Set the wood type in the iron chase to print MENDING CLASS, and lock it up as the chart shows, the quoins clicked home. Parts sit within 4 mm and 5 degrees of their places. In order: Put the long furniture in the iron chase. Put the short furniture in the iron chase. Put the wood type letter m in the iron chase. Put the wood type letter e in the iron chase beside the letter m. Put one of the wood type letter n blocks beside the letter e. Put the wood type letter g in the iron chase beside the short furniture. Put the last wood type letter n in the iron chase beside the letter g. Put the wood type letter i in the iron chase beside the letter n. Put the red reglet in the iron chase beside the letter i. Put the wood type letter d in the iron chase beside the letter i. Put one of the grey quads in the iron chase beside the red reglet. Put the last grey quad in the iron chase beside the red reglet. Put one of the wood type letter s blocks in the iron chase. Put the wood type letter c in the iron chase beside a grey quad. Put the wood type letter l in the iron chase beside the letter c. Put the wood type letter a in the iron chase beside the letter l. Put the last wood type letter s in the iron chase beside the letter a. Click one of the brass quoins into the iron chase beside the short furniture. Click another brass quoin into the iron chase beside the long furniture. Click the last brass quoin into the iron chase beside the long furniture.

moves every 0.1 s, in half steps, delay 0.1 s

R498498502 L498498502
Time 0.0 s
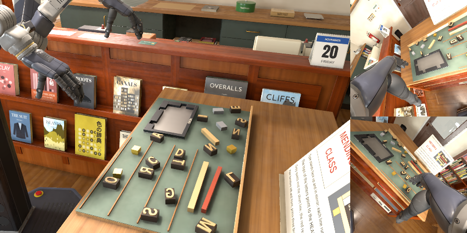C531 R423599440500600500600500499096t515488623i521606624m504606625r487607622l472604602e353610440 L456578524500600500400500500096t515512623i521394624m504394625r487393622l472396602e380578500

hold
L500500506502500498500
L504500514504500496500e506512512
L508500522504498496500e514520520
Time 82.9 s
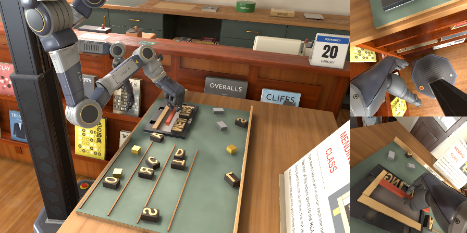C531 R505644507502600499597498474001t516535624i516558625m507545563r490543556l478542551e432623458 L439664554447583481416446501096t515512623i521394624m504394625r487393622l472396602e367604562

hold
R500500498
hold
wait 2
R496510500496500498500
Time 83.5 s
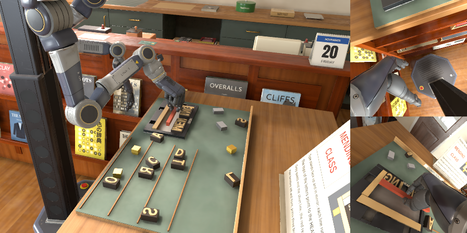C531 R505644507502600499597498474001t516535624i516558625m507545563r490543556l478542551e432623457 L439664554447583481416446501096t515512623i521394624m504394625r487393622l472396602e367604562

R496520502
R496518502498500498500
R498514500
R498516500
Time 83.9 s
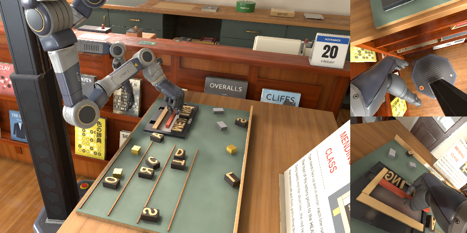C531 R505648507503600497597496474001t516535624i516558625m507545563r490543556l478542551e429624458 L439664554447583481416446501096t515512623i521394624m504394625r487393622l472396602e367604562

R498520500
R498518500
R500514500
R506508498
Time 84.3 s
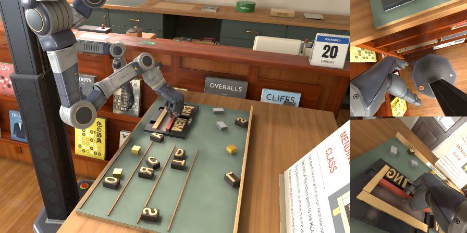C531 R505652507503600497597496474001t516535624i516558625m507545563r490543556l478542551e427624459 L439664554447583481416446501096t515512623i521394624m504394625r487393622l472396602e367604562

R510502498
R506500498
hold
hold
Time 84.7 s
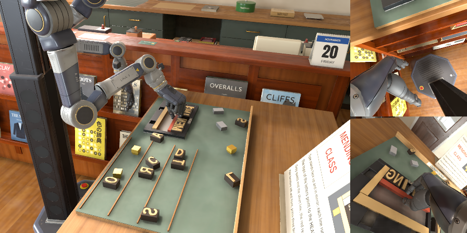C531 R507653507503600497597496474001t516535624i516558625m507545563r490543556l478542551e428624459 L439664554447583481416446501096t515512623i521394624m504394625r487393622l472396602e367604562

R498498500
Rt501508498i501492498
R498500500t500503499i500497499
Rt500499500i500501500
Rt500498500i500502500
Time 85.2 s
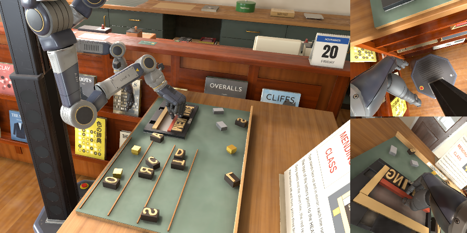C531 R507653507503600497597496474003t515534624i516559626m507545563r490543556l478542551e428624459 L439664554447583481416446501096t515512623i521394624m504394625r487393622l472396602e367604562

R498496500t500497500i499503500
R498478500t500496500i499504500
R498460498t500489500i499511500m500501503r500498504l500498504
R500460486m500499504r500499503l500499503
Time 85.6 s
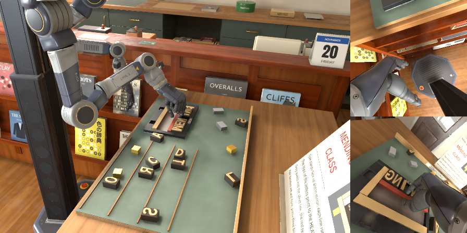C531 R506648506504600497597496474011t515529624i515564626m507545563r490543557l478542551e430624458 L439664554447583481416446501096t515512623i521394624m504394625r487393622l472396602e367604562

R501470466i500508500m499499508r500498507l501498506
R503480432500502500500r500500504e462506495
R502486402m500501504r500500504l500500503e436510505
R502492388500502500500m500500502r500500502l500500502
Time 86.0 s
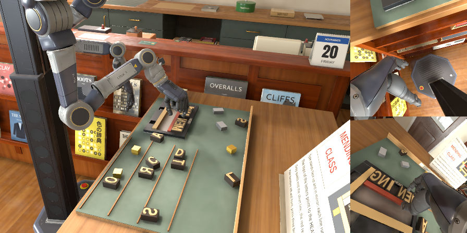C531 R507644492503600497596496474021t515522624i515572626m506544571r490541563l479540557e422625458 L439664554447582481416446501096t515512623i521394624m504394625r487393622l472396602e367604562

R504494384500504500500m500500502r500500502l500500502
R506498384m500499503l501499502
R506502384500502500500m500500502r500500502
R504506388502502500500r500499501
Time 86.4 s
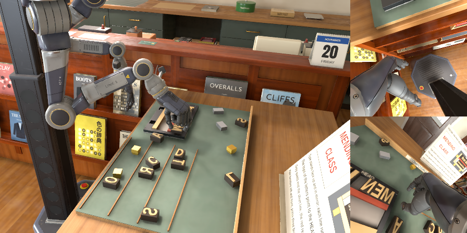C531 R509643466503600498596497472021t515521624i515572626m506543574r490541565l479539559e412626464 L439664554447583481416446501096t515512623i521394624m504394625r487393622l472396602e367604562

R504508394500502500500r500499501
R503514422
R501520454500502500500
R500514480
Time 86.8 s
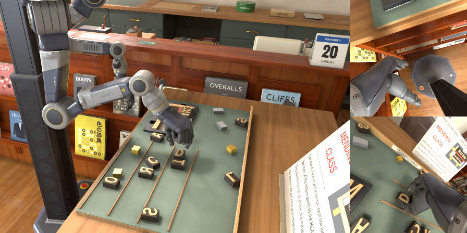C531 R509647449503600499595497470021t515521624i515572626m506543574r490540566l479539559e412626464 L439664554447583481416446501096t515512623i521394624m504394625r487393622l472396602e367604562

hold
hold
hold
hold
hold
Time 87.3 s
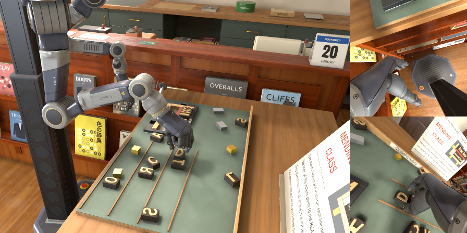C531 R510647448503600499595497470021t515521624i515572626m506543574r490540566l479539559e412626464 L439664554447583481416446501096t515512623i521394624m504394625r487393622l472396602e367604562

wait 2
R500506504
R500514506
R500516506
R500514502
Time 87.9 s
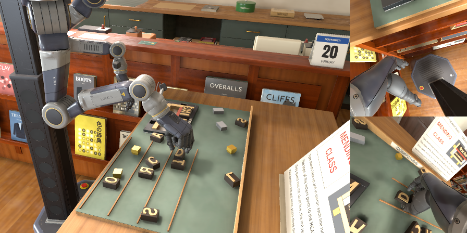C531 R510649449503600499595497470021t515521624i515572626m506543574r490540566l479539559e411626465 L439664554447583481416446501096t515512623i521394624m504394625r487393622l472396602e367604562

R498512500
R498512500
hold
hold
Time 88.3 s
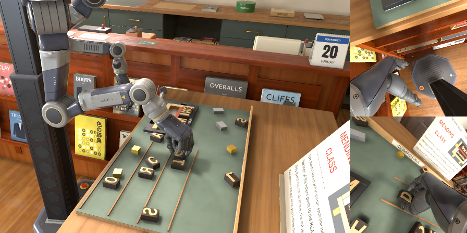C531 R510652449503600499595497470021t515521624i515572626m506543574r490540566l479539559e410626467 L439664554447583481416446501096t515512623i521394624m504394625r487393622l472396602e367604562

hold
R498500500t500505500i500494500
hold
Ri500494500
Rt500504500i500494500
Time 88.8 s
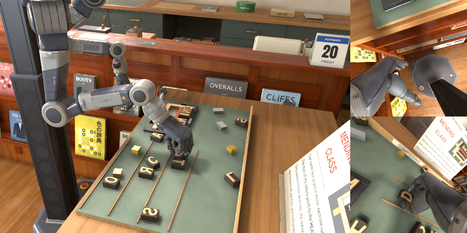C531 R510653449503600499595497470015t515525624i515567626m506543574r490540566l479539559e410626467 L439664554447583481416446501096t515512623i521394624m504394625r487393622l472396602e367604562

R498490502t499504500i500494500
R498480502t500501500i500497499
R500470502t500505499i501494498m500500499r500500499l500500499
R498464502t501510497i501490496m500500497r500500497l500500497
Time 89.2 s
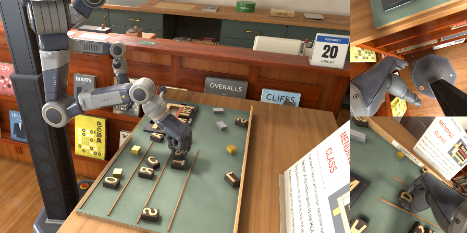C531 R510650449503600499595497470014t515526625i515565626m506544574r490540566l479539559e411626465 L439664554447583481416446501096t515512623i521394624m504394625r487393622l472396602e367604562

R494468506t501513497i501489497l501500497
R490478510t501512497m500500497r500500497
R486492514t501513497i502489497m500500497r500500497l501501497
R486506516t501512497i502488497m500500497
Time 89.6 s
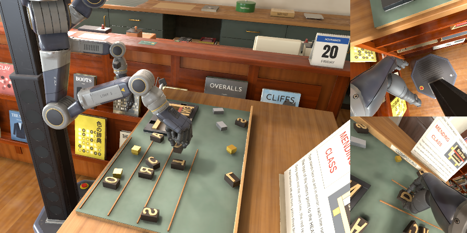C531 R509644450503600499595497470012t515527624i515564625m506544571r490540563l479539556e411626465 L439664554447583481416446501096t515512623i521394624m504394625r487393622l472396602e367604562

R492520510500498500500m500500497r500500497
R498530502m500500497r500500497l500500498
R498530500
R498524500m500500497r500501497l500500498
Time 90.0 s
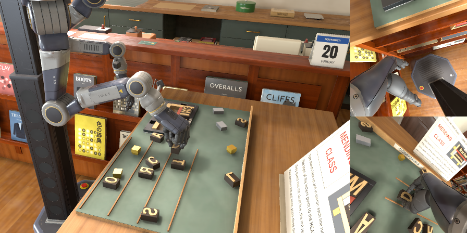C531 R507649452503600499596497471012t515527624i515564626m507544567r490540559l479540553e409626470 L439664554447583481416446501096t515512623i521394624m504394625r487393622l472396602e367604562

R498516500
R500508500
Rm500501498r499501499l500501499
hold
